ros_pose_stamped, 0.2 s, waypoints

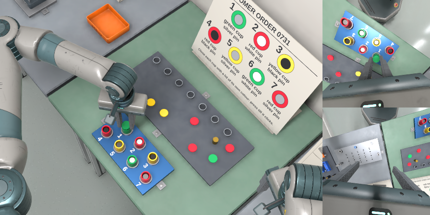R 662 38 216, 0 0 -100, 0 100 0, 128. L 395 450 59, -1 0 -100, -89 45 0, 26. Camera 323 -109 1267, 14 43 -89, 96 -30 1
right_pose: {position: {x: 0.6619, y: 0.0382, z: 0.2161}, orientation: {x: 0.000, y: -1.000, z: 0.001, w: 0.001}}
right_gripper: {position: 0.1280}
left_pose: {position: {x: 0.3949, y: 0.4497, z: 0.0586}, orientation: {x: 0.523, y: -0.853, z: -0.001, w: 0.003}}
left_gripper: {position: 0.0264}

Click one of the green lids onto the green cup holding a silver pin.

right_pose: {position: {x: 0.6619, y: 0.0381, z: 0.2161}, orientation: {x: 0.000, y: -1.000, z: 0.001, w: 0.000}}
left_pose: {position: {x: 0.3945, y: 0.4499, z: 0.0513}, orientation: {x: 0.522, y: -0.853, z: 0.000, w: 0.002}}
left_gripper: {position: 0.0148}
